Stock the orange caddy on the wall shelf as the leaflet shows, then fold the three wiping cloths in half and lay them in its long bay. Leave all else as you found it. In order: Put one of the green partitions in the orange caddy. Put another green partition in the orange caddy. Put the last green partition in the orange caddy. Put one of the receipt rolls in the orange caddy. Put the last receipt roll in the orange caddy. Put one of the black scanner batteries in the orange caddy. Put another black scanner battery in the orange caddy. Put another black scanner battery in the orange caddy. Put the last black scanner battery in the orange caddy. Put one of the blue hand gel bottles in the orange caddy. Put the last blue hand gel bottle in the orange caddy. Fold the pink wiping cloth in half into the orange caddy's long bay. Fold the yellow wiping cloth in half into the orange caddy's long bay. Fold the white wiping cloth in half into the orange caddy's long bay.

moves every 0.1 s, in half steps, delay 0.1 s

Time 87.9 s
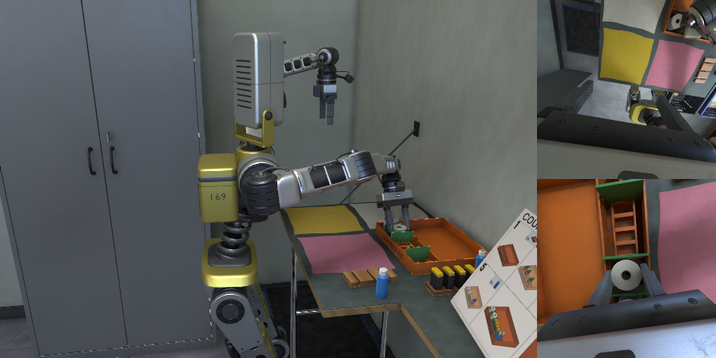C518 R604658586511592462404500472047e561591548 L548576639500600500510500400110e489542674

R500500500500500500510
R500500500500500500509
hold
hold
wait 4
R500488500
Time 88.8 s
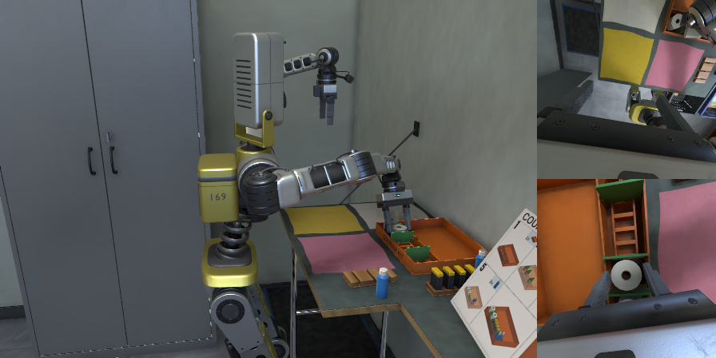C518 R604658586511592462404500472056e561591548 L548576639500600500510500400110e489542674

R500474500
R500458500
R501448496502500500496
R513448474504502501500
R522458451508504503496
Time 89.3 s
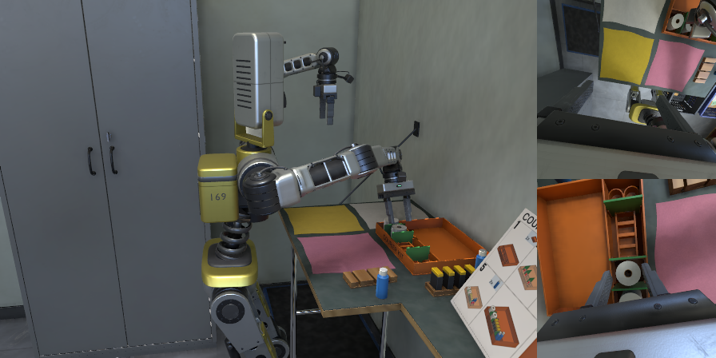C518 R605648585511592463404501472052e561586546 L548576639500600500510500400110e489542674

R529476434512504502500
R535490427514504502495
R536496425515504504500
R534496423515504504495
R534496423515504504500
